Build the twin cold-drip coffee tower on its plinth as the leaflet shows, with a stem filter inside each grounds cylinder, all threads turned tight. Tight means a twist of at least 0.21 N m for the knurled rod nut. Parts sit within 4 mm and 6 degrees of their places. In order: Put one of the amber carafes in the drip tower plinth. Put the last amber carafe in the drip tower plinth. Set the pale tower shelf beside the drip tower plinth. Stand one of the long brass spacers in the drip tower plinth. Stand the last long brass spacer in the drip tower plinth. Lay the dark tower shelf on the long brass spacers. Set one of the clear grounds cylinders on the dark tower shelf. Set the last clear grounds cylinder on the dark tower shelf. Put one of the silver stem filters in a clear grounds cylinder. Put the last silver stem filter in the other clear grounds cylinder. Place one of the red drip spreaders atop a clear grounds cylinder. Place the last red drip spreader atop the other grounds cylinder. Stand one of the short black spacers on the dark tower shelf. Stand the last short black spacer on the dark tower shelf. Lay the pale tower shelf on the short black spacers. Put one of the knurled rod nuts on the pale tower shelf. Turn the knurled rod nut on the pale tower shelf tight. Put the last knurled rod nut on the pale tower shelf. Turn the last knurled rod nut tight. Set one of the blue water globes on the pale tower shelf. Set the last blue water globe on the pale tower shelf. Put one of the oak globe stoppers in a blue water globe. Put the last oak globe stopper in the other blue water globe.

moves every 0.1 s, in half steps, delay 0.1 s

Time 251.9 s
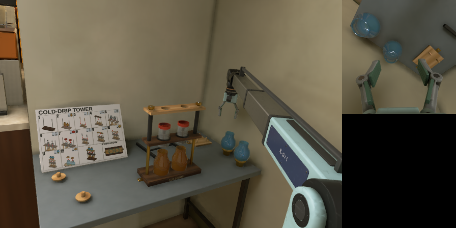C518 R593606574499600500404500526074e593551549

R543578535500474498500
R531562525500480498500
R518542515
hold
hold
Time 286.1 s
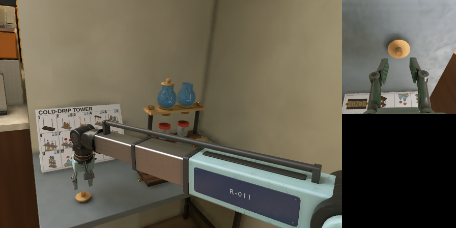C518 R429649454491598515413500450043e454590430

R498544500
R500544500
R500540500
R500534500
hold
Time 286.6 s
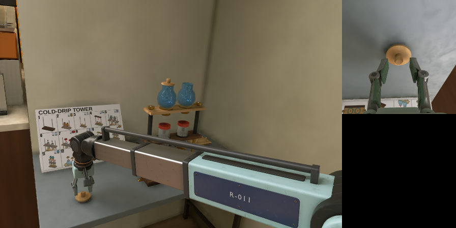C518 R428657454491598515413500450043e454597430

R500510500
hold
R500502500500500500460
R500502500500500500460
R500500500500500500460
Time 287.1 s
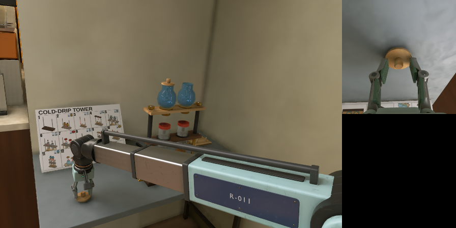C518 R428660454491598515413500450043e453599431

hold
R500500500500500500468
hold
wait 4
R502478500
R506454503
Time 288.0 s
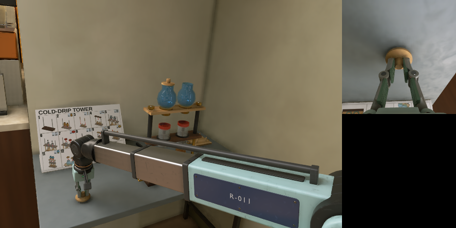C518 R428660454491598515413500450016e453599431

R523428509500502500500
R544412517
R565402524500504500500
R577392527500506500500
R583388528500508498500
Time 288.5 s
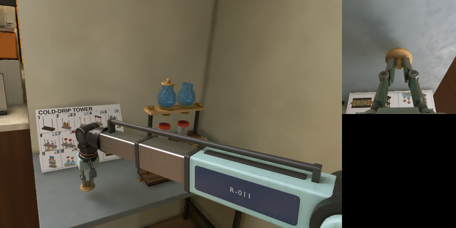C518 R436644457491598515413499451016e462583433

R582384530500508498500
R582384530500508498500
R581384530500508500500
R581384528500510500500
R581382528500510500500
